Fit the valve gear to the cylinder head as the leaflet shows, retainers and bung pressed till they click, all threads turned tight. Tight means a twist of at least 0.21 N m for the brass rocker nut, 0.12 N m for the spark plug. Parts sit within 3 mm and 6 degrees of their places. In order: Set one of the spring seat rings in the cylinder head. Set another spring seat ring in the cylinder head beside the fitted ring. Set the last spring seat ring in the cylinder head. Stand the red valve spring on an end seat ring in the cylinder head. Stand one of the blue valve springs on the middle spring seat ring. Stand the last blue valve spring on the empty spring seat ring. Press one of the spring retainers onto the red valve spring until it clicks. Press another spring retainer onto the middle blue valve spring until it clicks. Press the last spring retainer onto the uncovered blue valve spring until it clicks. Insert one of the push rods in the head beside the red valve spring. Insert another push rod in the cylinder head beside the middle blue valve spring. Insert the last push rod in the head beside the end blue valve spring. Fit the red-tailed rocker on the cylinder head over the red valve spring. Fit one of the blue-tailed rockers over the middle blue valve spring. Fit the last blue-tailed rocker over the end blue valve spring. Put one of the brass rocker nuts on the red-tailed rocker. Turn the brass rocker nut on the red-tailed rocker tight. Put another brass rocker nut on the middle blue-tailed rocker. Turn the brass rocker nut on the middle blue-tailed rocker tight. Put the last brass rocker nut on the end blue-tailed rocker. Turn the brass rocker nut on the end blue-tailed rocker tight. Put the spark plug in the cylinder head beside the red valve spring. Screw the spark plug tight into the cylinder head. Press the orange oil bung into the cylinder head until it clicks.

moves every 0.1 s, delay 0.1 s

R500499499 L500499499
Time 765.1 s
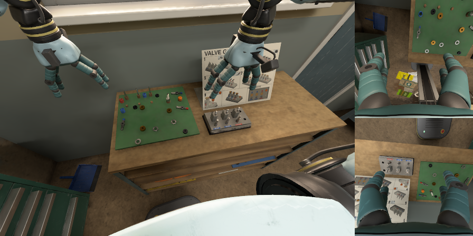C553 R542562328500600500404500473112t519434631i519566631m481566631r481434631e598499276 L429563331500600500596500527112t519566631i519434631m481434631r481566631e397520262 E484553

hold
hold
hold
L500500498
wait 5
B500499497
B501497489
B502494477
B504490465
B504487454
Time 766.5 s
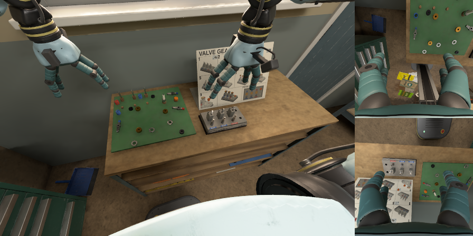C553 R542562328500600500404500473112t519434631i519566631m481566631r481434631e597499277 L429563331500600500596500527112t519566631i519434631m481434631r481566631e396520261 E484553

R503501500 B505485445
B505483437
B506481430
B506479425
B507478422
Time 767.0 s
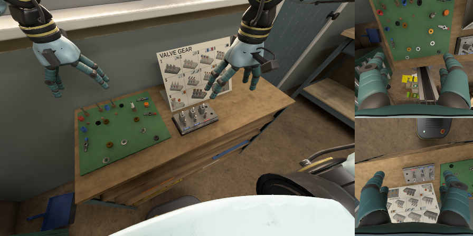C553 R542562328500600500404500473112t519434631i519566631m481566631r481434631e598500276 L429563331500600500596500527112t519566631i519434631m481434631r481566631e397520262 E484553

B507478420
B506478420
B506479423
B506480427
B506481433
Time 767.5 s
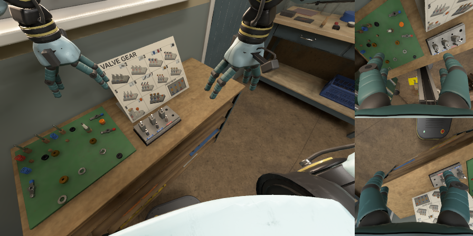C553 R542562327500600500404500473112t519434631i519566631m481566631r481434631e598500275 L429563330500600500596500527112t519566631i519434631m481434631r481566631e396520262 E484553

B505483440
B504486448
B504489458
B503492469
B502495481
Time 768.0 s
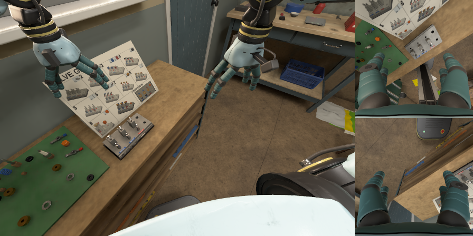C553 R541562328499600500404499473112t519434631i519566631m481566631r481434631e597500275 L429562330500600500596500527112t519566631i519434631m481434631r481566631e396520262 E484553

B501498492
hold
hold
E507500
E528499
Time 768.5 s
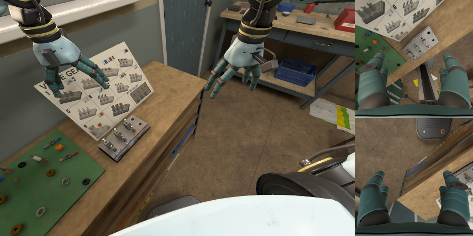C553 R542562327500600500404500473112t519434631i519566631m481566631r481434631e598500275 L430563331500600500596500527112t519566631i519434631m481434631r481566631e397520263 E484553

E559497
E593496
E621494
E641494
E649493
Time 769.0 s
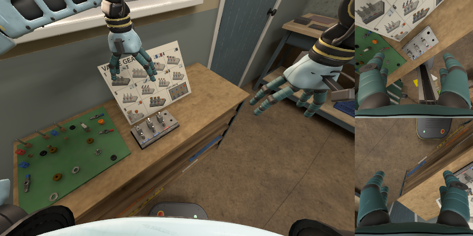C552 R581563297500600500402500521112t519434631i519566631m481566631r481434631e607500225 L483563352500600500598500479112t519566631i519434631m481434631r481566631e423521307 E511552

E645494
E628494
E601495
E565497
hold
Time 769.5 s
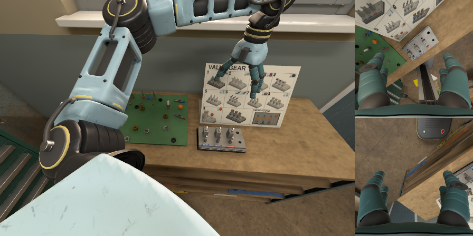C550 R604563238500600500432500573112t519434631i519566631m481566631r481434631e583500165 L556564340500600500568500427112t519566631i519434631m481434631r481566631e480521338 E547550

hold
hold
hold
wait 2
L492498500t500498500i500502500m500502500r500497500
L485499501t500488500i500512500m500512500r500488500
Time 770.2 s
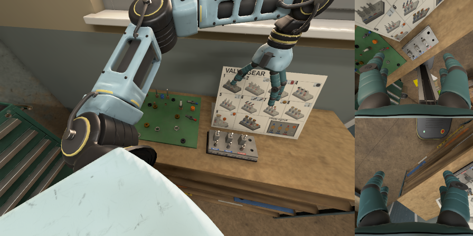C550 R604563230500600500438500578112t519434631i519566631m481566631r481434631e578500158 L564564335500600500562500422112t519566631i519434631m481434631r481566631e488521339 E551550

L477504502t500488500r500488500
L471512503t500489500i500511500m500511500r500489500
L466523504t500489500i500511500m500511500r500489500
L462533505500499500500t500489498i500511500m500511500r500489499
L460539505t500489494i500511496m500511496r500489495
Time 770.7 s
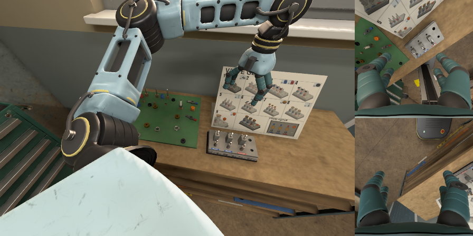C550 R604563230500600500438500578112t519434631i519566631m481566631r481434631e578501158 L554568336500600500562500422085t519550631i519449631m481449631r481551631e480523342 E551550

L459542505t500487487i500511490m500511490r500489489
L458543505t500484483i500514484m500514484r500483482
L458544504t500487485i500515483m500515483r500485484
L458543504t500491490i500512487m500512487r500488488
L458543504500499501500t500497496i500508491m500508491r500496495e461522500
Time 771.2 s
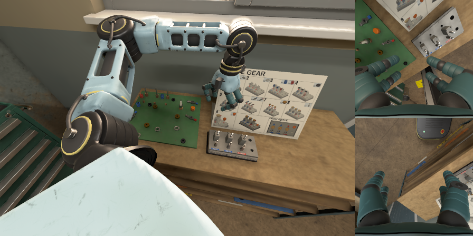C550 R605563230500600500438500578112t519434631i519566631m481566631r481434631e578501158 L537587339500600500563500422041t519527612i519470614m481470614r481528614e460534347 E551550

L459543504t500498498i500503497m500503497r500498497e461520497
L459543504i500502498m500502498r500498498
L459543504t500494497i500507497m500507497r500492496
L459543504t500500499i500501499m500501499r500499499
L459544504500499500500t500495497i500509496m500509496r500492496
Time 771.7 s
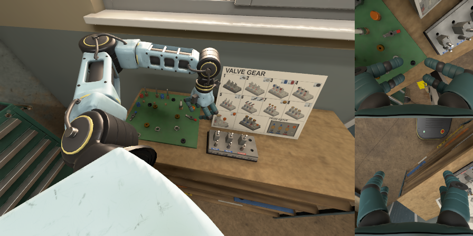C550 R605563230500600500438500578112t519434631i519566631m481566631r481434631e578501158 L521604341500600500564500423029t519523609i519477609m481477609r481523609e445543345 E551550

L459543504t500503501i500498500m500498500r500503500
L459543504t500502501
L459542504
L462540503i500497501m500497501
L466537502
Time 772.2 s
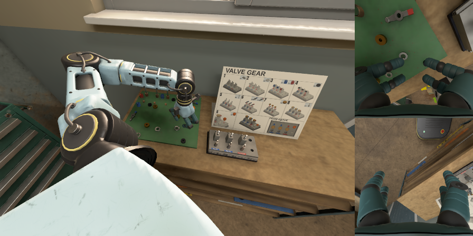C550 R605563230500600500438500578112t519434631i519566631m481566631r481434631e579500159 L505621344500600500564500423033t519525610i519476609m481476609r481525609e430552338 E551550

L472534502
L478529502
L485520501
hold
L497503499500499500500
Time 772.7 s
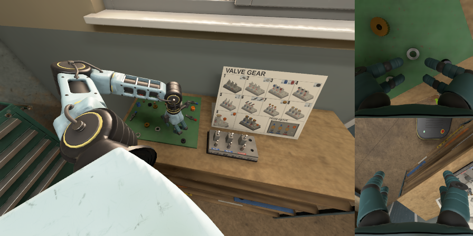C550 R605563230500600500438500578112t519434631i519566631m481566631r481434631e579500159 L497632345500600500564500423034t519525610i519475610m481475610r481525609e425554334 E551550

L499500499
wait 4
L500499499
hold
hold
L501505499
L501510500
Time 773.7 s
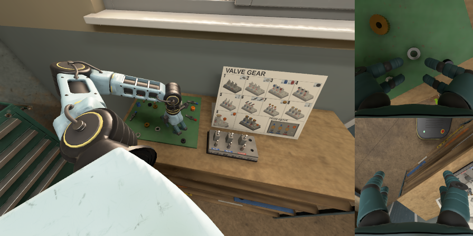C550 R605563230500600500438500578112t519434631i519566631m481566631r481434631e579500159 L497632345500600500565500424034t519525610i519475610m481475610r481525609e425554334 E551550

L501514500
L500515500
L500512499
L500509499
hold
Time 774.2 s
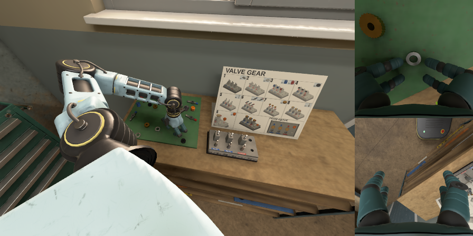C550 R605563230500600500438500578112t519434631i519566631m481566631r481434631e579500159 L498637345500600500565500424034t519525610i519475610m481475610r481525609e427554336 E551550

L499502499
hold
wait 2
Lt500489500i500511500m500511500r500488500
hold
Lt500488499i500512499m500512499r500488499
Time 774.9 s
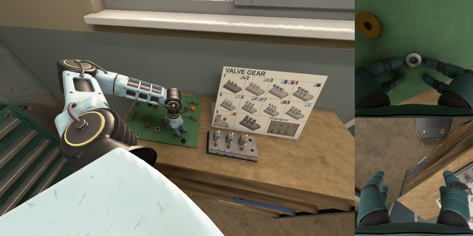C550 R605563230500600500438500578112t519434631i519566631m481566631r481434631e579500159 L497638345500600500565500424026t519521610i519479610m481479610r481521610e427554336 E551550

Lt500499498i500502498m500502498r500499498
Lt500500497i500503496m500501497r500500497
Lt500497498i500506497m500503498r500497498
L500498499m500504498
L500492499
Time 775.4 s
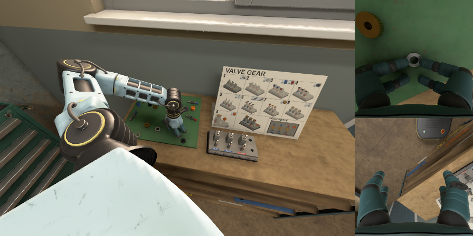C550 R605563230500600500438500578112t519434631i519566631m481566631r481434631e579500159 L498638345500600500565500424016t519516608i519484608m481486607r481514607e427554336 E551550

L500483499
L501469499t500496498m500501500
L509459495500496500500
L521452489500491500500
L538453482500485500500
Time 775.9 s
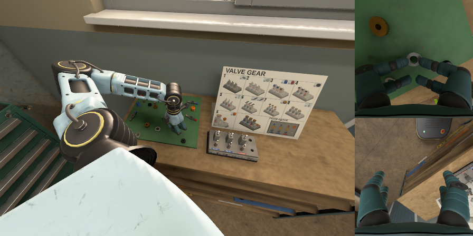C550 R605563230500600500438500578112t519434631i519566631m481566631r481434631e579500159 L499628344501600500566500425016t519516609i519484610m481489607r481511607e426553335 E551550

L554460475500479501500
L565467470500474501500
L571472466500472500500
L573474464500471500500
L574475464500470499500
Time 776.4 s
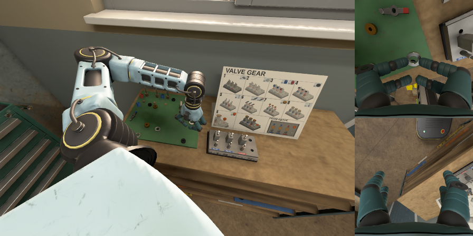C550 R605563230500600500438500578112t519434631i519566631m481566631r481434631e578500159 L518615336499600501584501445016t519516609i519484610m481489607r481511607e444547345 E551550

L574475464500470499500
L575476464500470499500
L575476463499470499500
L575476463499470499500e580484483
L571483465500471499500
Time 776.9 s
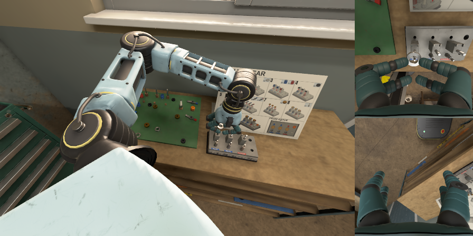C550 R605563230500600500438500578112t519434631i519566631m481566631r481434631e578500159 L550604321498600500599502487016t519515609i519484610m481489607r481511607e483539346 E551550

L565497468500473498500
L551515475500479498500
L533530484500486498500
L516531493
L505523498
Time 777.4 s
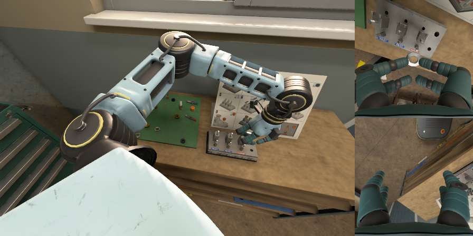C550 R604564230500600500438500578112t519434631i519566631m481566631r481434631e578500159 L571607310499600500599501517016t519515609i519484610m481489607r481511607e502541339 E551550

hold
L499504500t500497498i500506495
hold
hold
hold
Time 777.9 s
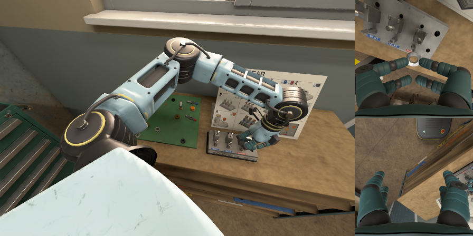C550 R604563230500600500438500578112t519434631i519566631m481566631r481434631e578501158 L572611310500600500598500519016t519516609i519484609m481489607r481511607e503542338 E551550

hold
hold
L498500501
hold
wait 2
L498512499
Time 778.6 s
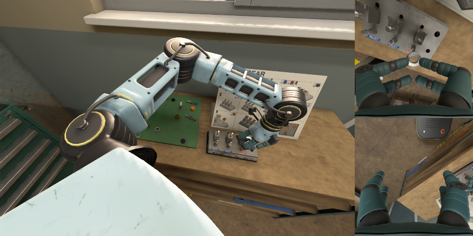C550 R604563230500600500438500578112t519434631i519566631m481566631r481434631e578501158 L572612310500600500598500518016t519516609i519484609m481489607r481511607e503542339 E551550

L497524499
L497530498
L498529499
L498526499
L498525500
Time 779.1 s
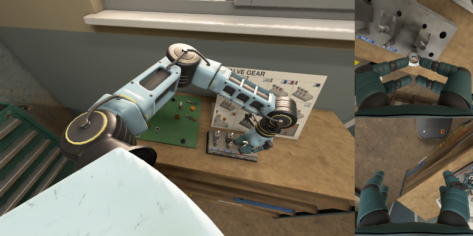C550 R604563230500600500438500578112t519434631i519566631m481566631r481434631e578501158 L572622309500600500598500518016t519516609i519484609m481489607r481511607e504547338 E551550

L498524500
L499523500
L499518500i500505497
L499513500
hold
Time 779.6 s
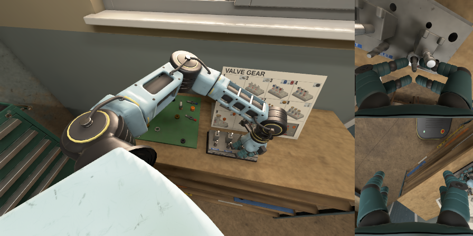C550 R604564230500600500438500578112t519434631i519566631m481566631r481434631e578501158 L572630310500600500598500518016t519516609i519484609m481489607r481511607e505551338 E551550

hold
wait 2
Lt500498499i500503499
Lt500501500i500501500
Lt500502500i500498500m500498500r500502500
Lt500505500i500495500m500495500r500505500
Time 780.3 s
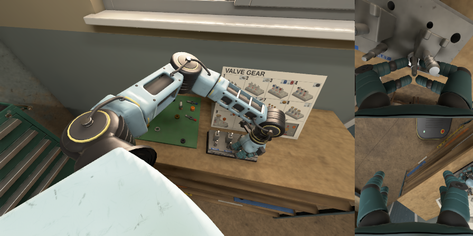C550 R604564230500600500438500578112t519434631i519566631m481566631r481434631e578501159 L572631310500600500598500518016t519516609i519484609m481489607r481511607e505551338 E551550

Lt500509501i500490501m500488502r500512502
Lm500488502r500512502
Lt500505500m500490502r500510502
hold
Li500499500m500497501r500503501
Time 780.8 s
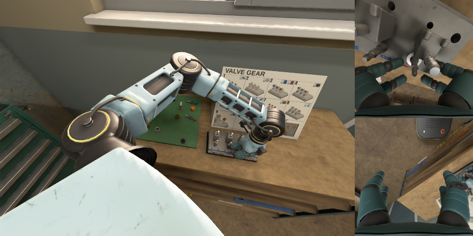C550 R604563230500600500438500578112t519434631i519566631m481566631r481434631e578501158 L572631310500600500598500518034t519525610i519475610m481477609r481523609e505551338 E551550

hold
L499495499
L499486499
L499477500
L499472500
L499467500
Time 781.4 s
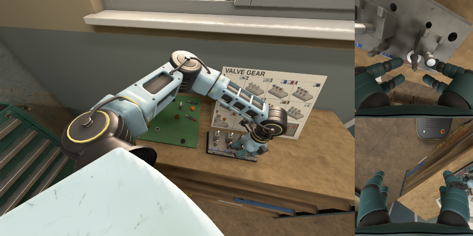C550 R604564230500600500438500578112t519434631i519566631m481566631r481434631e578501158 L572626310500600500598500519034t519525610i519475610m481475609r481525609e504549338 E551550

L499460500e496480501
L495453501e493476502
L488448503
L473456508500501500500
L453474515500502500500
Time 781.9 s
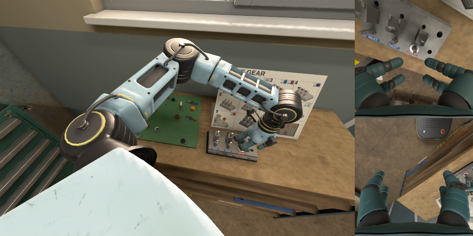C550 R604563230500600500438500578112t519434631i519566631m481566631r481434631e578500159 L570609310500600500598500519034t519525610i519475610m481475609r481525609e499540340 E551550

L435494521500503501500
L424509525500504501500
L419518526500504501500
L418522526499504501500
L418523525499504501500
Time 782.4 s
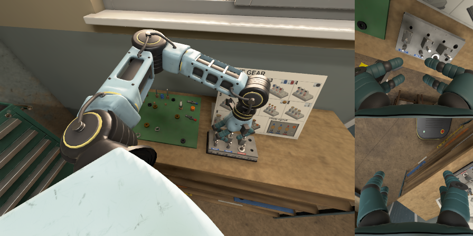C550 R604563230500600500438500578112t519434631i519566631m481566631r481434631e578501158 L545608319501600501599499514034t519525610i519475610m481475609r481525609e471542348 E551550

L418523525
L417523525500503501500
L418523526500504501500
L418523526
L418523526500504501500
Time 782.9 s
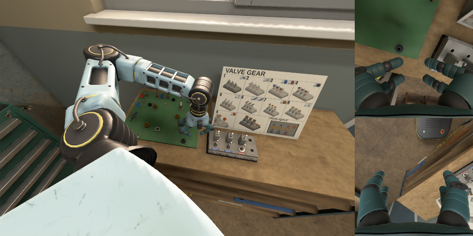C550 R605563230500600500438500578112t519434631i519566631m481566631r481434631e578501158 L514617330501600500600499509034t519525610i519475610m481475609r481525609e435550341 E551550

L418523525501504502500e423522438
L417523524501504502500e433518432
L426525520
L442528514500502501500
L460525509
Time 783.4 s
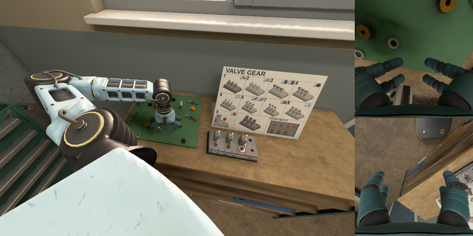C550 R605563230500600500438500578112t519434631i519566631m481566631r481434631e579500159 L484626340501600500600499505034t519525610i519475610m481475609r481525609e411556318 E551550

L478517504501501501500
hold
L496503500
hold
hold
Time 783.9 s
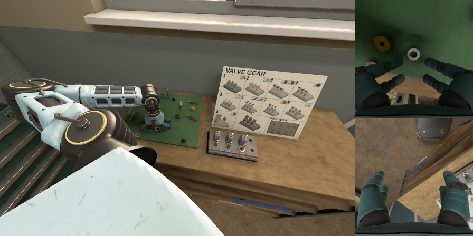C550 R605563230500600500438500578112t519434631i519566631m481566631r481434631e579500159 L476632342500600500600500504034t519525610i519475610m481475609r481525609e408556314 E551550

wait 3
L501499499
hold
hold
L500500499
hold
hold
L499505498
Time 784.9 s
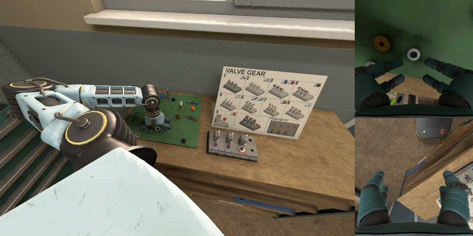C550 R605563230500600500438500578112t519434631i519566631m481566631r481434631e579500159 L477632342500600500600500504034t519525610i519475610m481475609r481525609e408556315 E551550

L499511498
L499515498
L499515499
L499512499500500500500
L500508499e502504502
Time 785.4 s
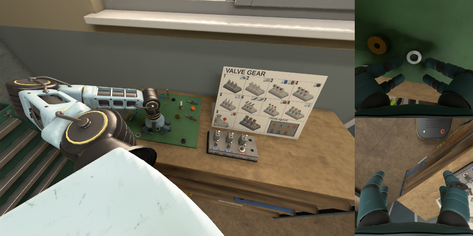C550 R605563230500600500438500578112t519434631i519566631m481566631r481434631e579500159 L476637342500600500600500504034t519525610i519475610m481475609r481525609e409556316 E551550

L500505499e502503502
hold
hold
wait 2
Lt500489500i500511500m500512500r500488500
hold
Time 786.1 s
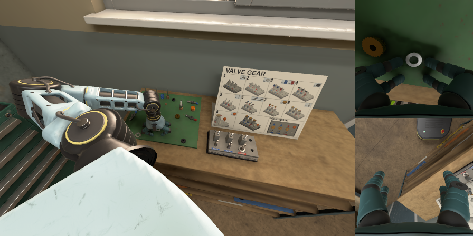C550 R605563230500600500438500578112t519434631i519566631m481566631r481434631e579500159 L477638342500600500600500504034t519525610i519475610m481475609r481525609e410556317 E551550

Lt500488499i500511499m500512499r500488499
Lt500500498i500501498m500500498r500500498
Lt500500497i500504496m500499498r500501498
Lm500498498r500502498
L499497500t500496499i500506497m500504498r500496498
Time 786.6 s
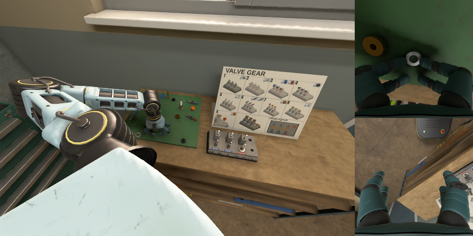C550 R605563230500600500438500578112t519434631i519566631m481566631r481434631e579500159 L477638342500600500600500504019t519517608i519482609m481484608r481516608e410556317 E551550

L499492500i500505499m500504499r500496499
L505484497
L515475494t500497499m500501500r500499500
L532470488t500499499i500503498m500499501r500501501
L551470482500501500500
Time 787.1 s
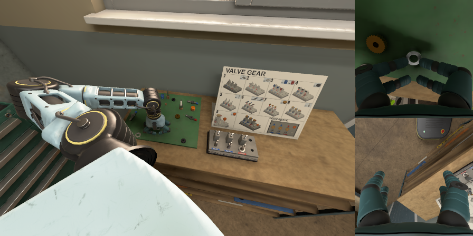C550 R605563230500600500438500578112t519434631i519566631m481566631r481434631e579500159 L478634342500600500600500504016t519516609i519483609m481488607r481512607e410556317 E551550

L565471477
L573472473t500498499i500504498
L576473472499501500500t500497499
L577473470m500501500r500499500e582477552
L577473470i500505497r500499499e587473543
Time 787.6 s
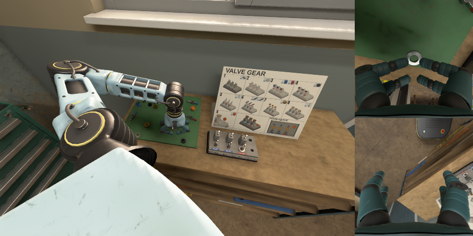C550 R605563230500600500438500578112t519434631i519566631m481566631r481434631e579500159 L505622332499600500600501503016t519516609i519484609m481487607r481513607e434551340 E551550

L577472469500501499500t500497498m500502499r500498499e592471531
L577472470
L577472470500501499500
L578473471
L578475470
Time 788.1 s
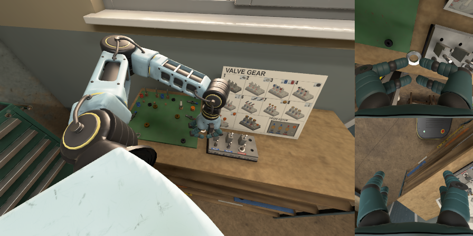C550 R605563230500600500438500578112t519434631i519566631m481566631r481434631e578500159 L535611321499600500600501502016t519516609i519483609m481488607r481512607e469540348 E551550

L568486474
L551505480
L531516487
L515515494
hold
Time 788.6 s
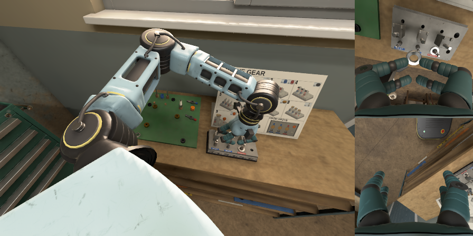C550 R604563230500600500438500578112t519434631i519566631m481566631r481434631e578500159 L556610312499600500600501501016t519516609i519483609m481488607r481512607e489540345 E551550

Lt500497499i500505498m500499501r500501501
Lt500498499i500504498m500498501r500502501
hold
L499500500500501500500
hold
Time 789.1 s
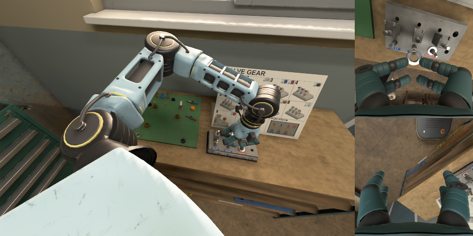C550 R604563230500600500438500578112t519434631i519566631m481566631r481434631e578500159 L557611312500600500600500501016t519516609i519484609m481487607r481513607e490540344 E551550

hold
hold
L499506498
L499512497500500499500
L499517497
L499519498e505506499
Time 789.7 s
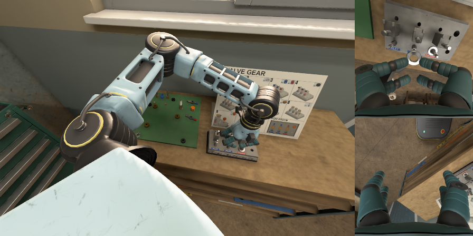C550 R604563230500600500438500578112t519434631i519566631m481566631r481434631e578500159 L557613312500600500600500501016t519516609i519484609m481487607r481513608e490541344 E551550

L499520499e505506499
L499522500e505507499
L499523500
L499524500
L499524500
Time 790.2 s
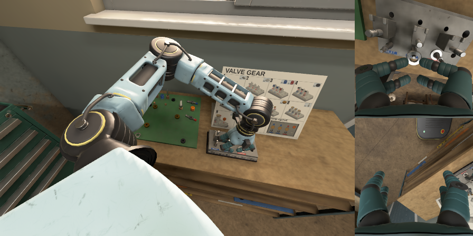C550 R604563230500600500438500578112t519434631i519566631m481566631r481434631e578501159 L557622311500600500600500501016t519516609i519484609m481487607r481513608e492545344 E551550

L499523500
L499518500
L498513499
hold
hold
